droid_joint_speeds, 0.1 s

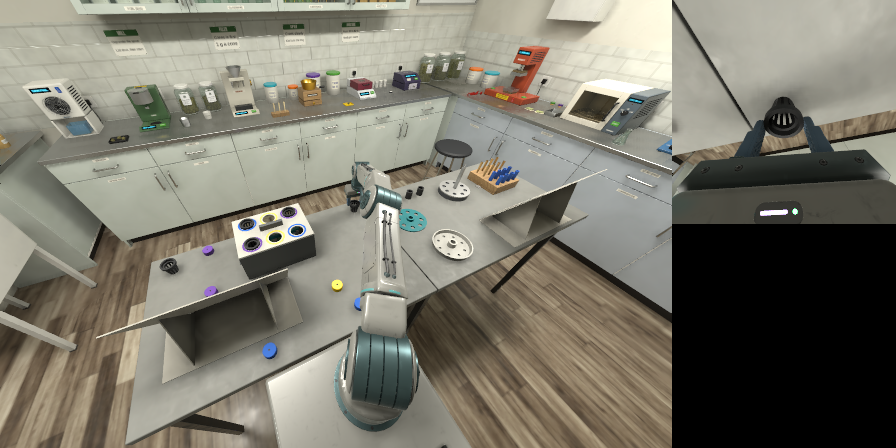R joints 34 76 23 38 -21 54 -10, 750 -340 904, 25 -5 -97, 19 98 0, 54. Torso joints 610. Base. Camera -3 115 1624, 64 -30 -71, -42 -91 0

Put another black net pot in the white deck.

[0.01, -0.07, 0.00, 0.03, 0.01, 0.04, 0.00, 0.58, 0.001, 0.000, 0.000, 0.00]
